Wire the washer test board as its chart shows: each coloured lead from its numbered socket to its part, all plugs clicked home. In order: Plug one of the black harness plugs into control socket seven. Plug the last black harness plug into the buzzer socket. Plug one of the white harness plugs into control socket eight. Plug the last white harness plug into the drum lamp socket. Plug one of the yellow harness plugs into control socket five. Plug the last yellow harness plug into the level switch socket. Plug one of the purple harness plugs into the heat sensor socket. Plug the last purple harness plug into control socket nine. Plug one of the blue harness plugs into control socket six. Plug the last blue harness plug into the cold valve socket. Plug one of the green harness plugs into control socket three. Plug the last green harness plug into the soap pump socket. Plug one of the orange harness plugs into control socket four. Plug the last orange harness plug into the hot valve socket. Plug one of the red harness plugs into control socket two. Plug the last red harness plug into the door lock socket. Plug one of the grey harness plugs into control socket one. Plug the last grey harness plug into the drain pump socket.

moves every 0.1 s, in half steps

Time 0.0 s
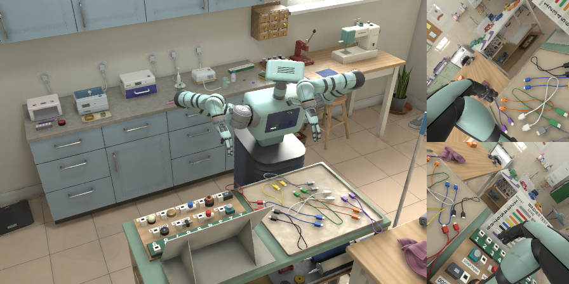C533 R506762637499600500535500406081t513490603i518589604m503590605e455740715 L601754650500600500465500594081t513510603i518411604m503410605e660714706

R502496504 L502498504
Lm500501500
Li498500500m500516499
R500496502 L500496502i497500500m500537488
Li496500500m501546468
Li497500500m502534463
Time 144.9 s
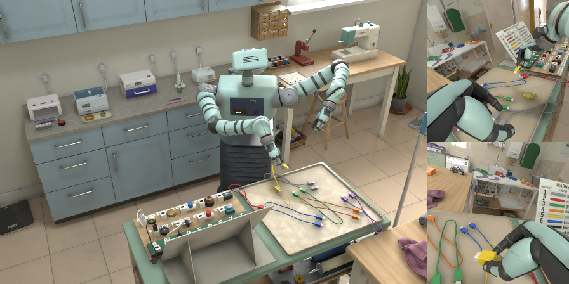C533 R570788636550586495489501401004t514528605i513552606m506537553e495774707 L613768684450587505509500600015t512480604i513441605m506464562e660729775

R498532502t501518493i503481493
R497510504498500500500t501512496i502487496
R497498504t501510497i502489497
hold
hold
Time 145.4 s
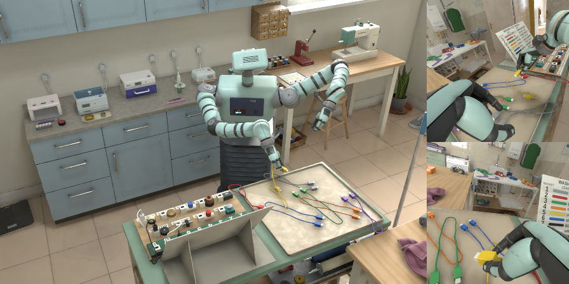C533 R570791636550586494489500401005t514527605i513553606m506537553e494777707 L613768684451587505509500600015t512480604i513441605m506464562e660729775

Rt500511497
hold
R495498503
hold
hold
hold
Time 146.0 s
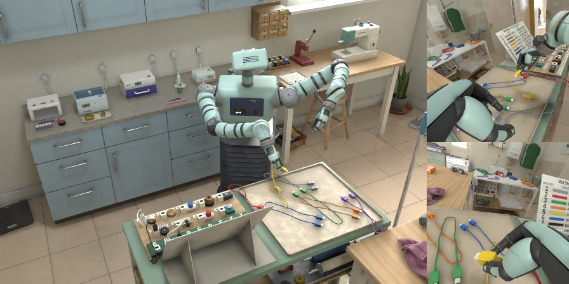C533 R570791636550586494489500401005t513527605i513553606m506537553e494777707 L613768684451587505509500600015t512480604i513441605m506464562e660729775

R485492504499490504500
R469486504499480510500
R455482502496470516500
R443480502493464519500
R435482503491458521500
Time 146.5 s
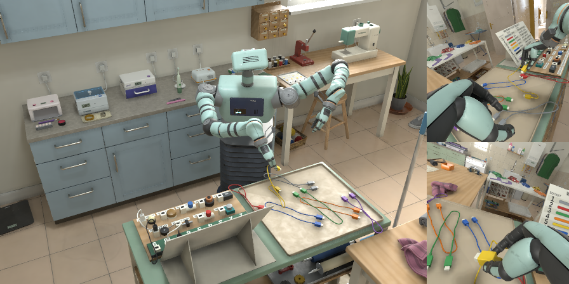C533 R562789636542591500507497400005t513527605i513553606m506537553e487776706 L613768684450587505509500600015t512480604i513441605m506464562e660729775

R429484502491456519500t502512496i502488496
R423486503489456519500t502514495i502486495
R419488505485456518500t502516494i502484494
R417492504483454518500t502518493i503482493
R415494504484454516500t502520493i504480493
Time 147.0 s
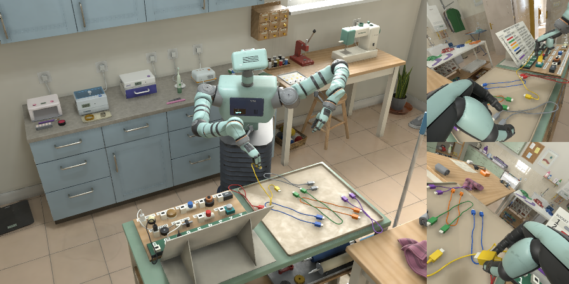C533 R539786637522598502552490415005t514528604i513552606m506537553e473777706 L613768684450587505509500600015t512480604i513441605m506464562e660729775

R412494506482454514500t502522492i504478491
R412494506480454513500t502521492
R410498505480454511500
R410498505480454509500
R410498505479454507500
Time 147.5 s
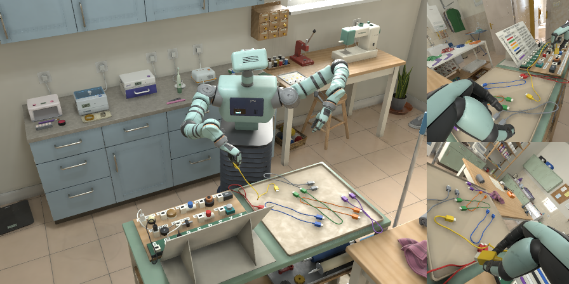C533 R517786637513599492582485444004t514528605i513552606m506537553e459780709 L613768684450587505509500600015t512480604i513441605m506464562e660729775

R410498505477454505500
R410498505477452503500
R410498505478452501500
R418498507478456499500
R426498506480460497500
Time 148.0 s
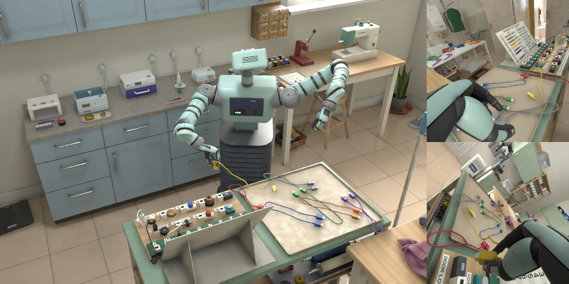C533 R491785637519595475598479494004t514528605i513552606m506537553e451780712 L612768684450587505509500600015t512480604i513441605m506464562e660729775

R441498504486468498500
R459498504490476499500
R479498503494486499500
R493496503498496500500t501515495i503484494
Rt501510497i502489497
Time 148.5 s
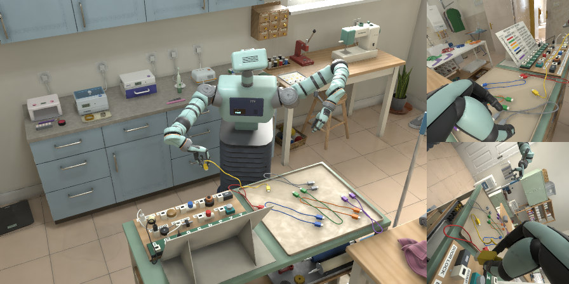C533 R482785637526592471596477514004t514528605i513553606m506537553e451776711 L612768684451587505509500600015t512480604i513441605m506464562e660729775

hold
hold
Ri501488496
R499498504
hold
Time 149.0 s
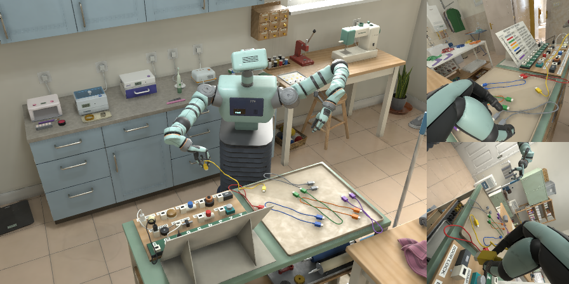C533 R482786637526592471596477514005t514527605i513553606m506537553e451776711 L612768684451587505509500600015t512480604i513441605m506464562e660729775

hold
hold
hold
hold
hold
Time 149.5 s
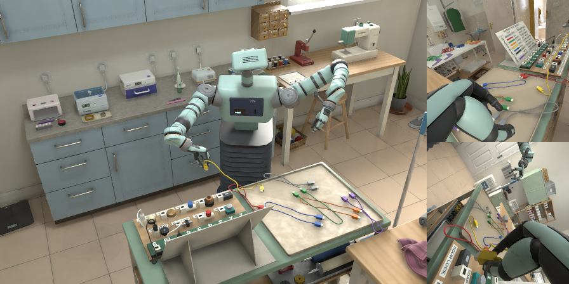C533 R482786637526592471596477514005t514527605i513553606m506537553e451776711 L612768684451587505509500600015t512480604i513441605m506464562e660729775

hold
B501500500
B505496503
B513490508
B523483513
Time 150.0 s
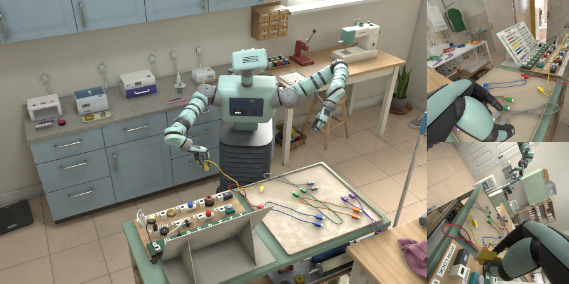C533 R482785636526592471596478515005t514527605i513553606m506537553e450776708 L613768684450587504509500600015t512480604i513441605m506464562e658729774

B531477517
B538472520
B545468524
B549465527
Rt500511497 B552464528
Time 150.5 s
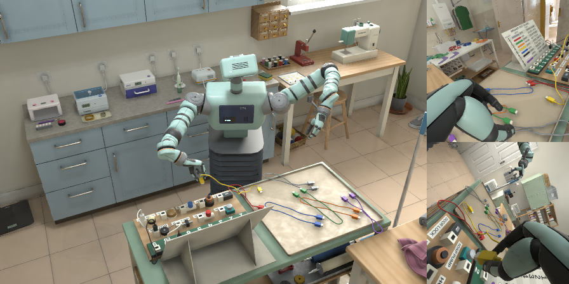C533 R478786609528592474595477523005t514527605i513553606m506537553e440775680 L603768668450587500500500600015t512480604i513441605m506464562e643729763

B553463528
B552463528
B550464527
B546467525
B541471522
